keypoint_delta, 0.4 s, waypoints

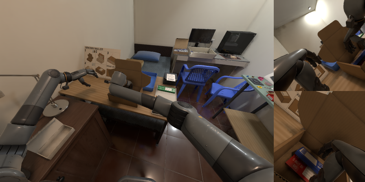R -88 481 526, 0 100 0, 28 0 96, 66, tips 17 6 124, 27 89 124, 6 88 124, -16 88 121. L -325 387 545, 34 85 40, -56 53 -64, 66, tips 17 -6 124, 27 -88 125, 6 -88 124, -16 -88 121. Base. Head 5 42. Camera 554, 0 67 74, 100 0 0

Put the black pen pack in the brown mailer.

R558461479502499503499499495t500501500i500499500m500500500r500499500 L500500500498502496503497502t500501500i500500500m500501500r500500500 B500500500
